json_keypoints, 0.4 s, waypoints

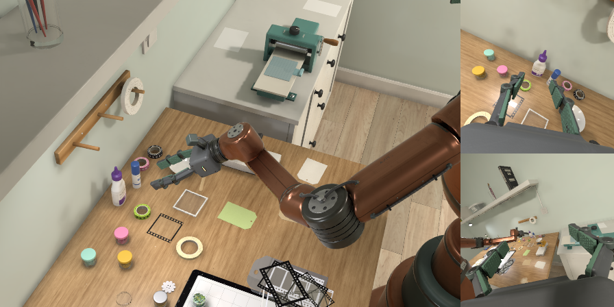R 465 -115 483, 34 94 -7, 93 -35 -13, 138. L 474 784 149, 43 67 -61, 85 -53 1, 64. Camera -513 1108 1260, 63 -34 -70, -42 -91 6
{"right": {"points": [424.5, -227.6, 491.7, 392.0, -87.7, 493.9, 538.7, -142.5, 472.7]}, "left": {"points": [423.1, 703.8, 221.9, 509.9, 762.1, 149.4, 438.4, 806.9, 149.0]}}

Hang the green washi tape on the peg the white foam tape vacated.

{"right": {"points": [424.6, -227.5, 491.6, 392.2, -87.6, 493.8, 538.8, -142.4, 472.5]}, "left": {"points": [407.3, 709.0, 143.4, 489.1, 773.2, 70.1, 414.5, 812.6, 69.9]}}
